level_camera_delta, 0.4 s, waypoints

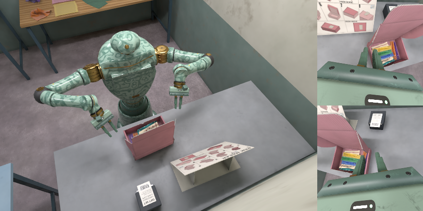R -245 943 439, 49 75 -44, -71 4 -70, 30. L 125 944 610, -3 76 -65, -100 -5 0, 15. Base. Camera 2039, 1 84 55, 100 -1 0

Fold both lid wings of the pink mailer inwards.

R483502489497465496494 L521502501494533500496 B500500500
